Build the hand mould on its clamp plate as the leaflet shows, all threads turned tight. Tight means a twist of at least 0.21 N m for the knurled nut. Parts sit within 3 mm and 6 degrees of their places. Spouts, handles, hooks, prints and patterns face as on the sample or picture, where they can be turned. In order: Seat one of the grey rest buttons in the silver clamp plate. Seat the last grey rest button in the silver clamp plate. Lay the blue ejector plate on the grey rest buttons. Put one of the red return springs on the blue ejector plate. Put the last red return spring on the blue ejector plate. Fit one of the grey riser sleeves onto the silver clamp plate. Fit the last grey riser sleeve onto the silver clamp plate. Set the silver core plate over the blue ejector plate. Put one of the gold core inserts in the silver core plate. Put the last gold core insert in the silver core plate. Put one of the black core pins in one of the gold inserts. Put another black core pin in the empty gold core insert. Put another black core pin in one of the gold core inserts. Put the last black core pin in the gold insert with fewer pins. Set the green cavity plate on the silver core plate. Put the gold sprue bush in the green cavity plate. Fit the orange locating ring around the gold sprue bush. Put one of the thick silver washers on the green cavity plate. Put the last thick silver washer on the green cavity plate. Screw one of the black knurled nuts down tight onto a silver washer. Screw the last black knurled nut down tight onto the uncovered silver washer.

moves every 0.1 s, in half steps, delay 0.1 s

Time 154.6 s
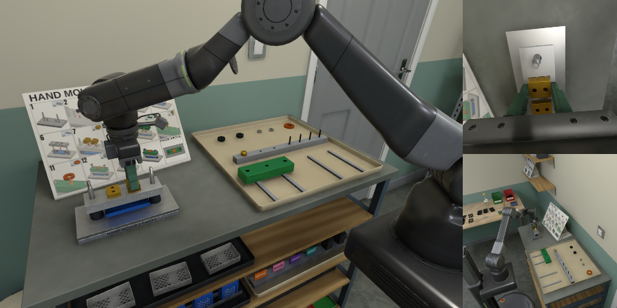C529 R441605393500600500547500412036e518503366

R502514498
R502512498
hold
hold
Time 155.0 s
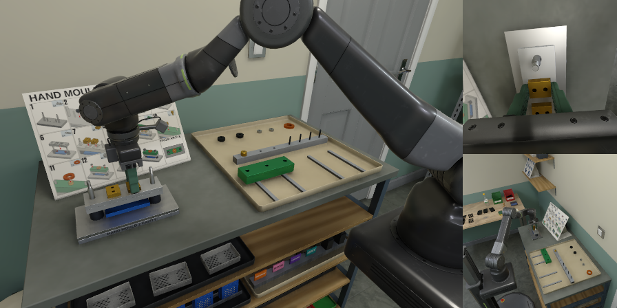C529 R441607393500600500547500412036e518504366

R502504500
R502500500500500500510
R502500498500500500509
hold
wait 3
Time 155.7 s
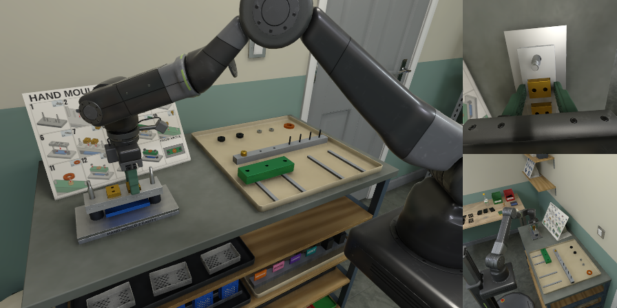C529 R441607393500600500547500412045e518504366

R504496500
hold
hold
hold
R502482500
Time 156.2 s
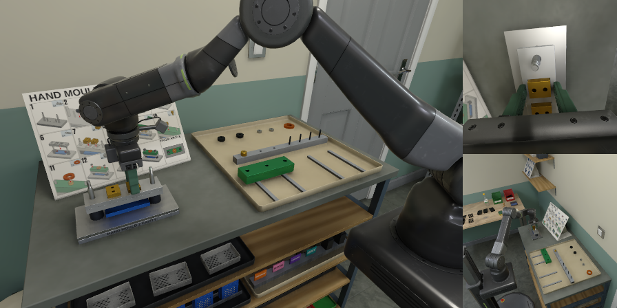C529 R441607393500600500547500412045e518504366

R502460500
R504428500
R508408502500500500481
R530414520
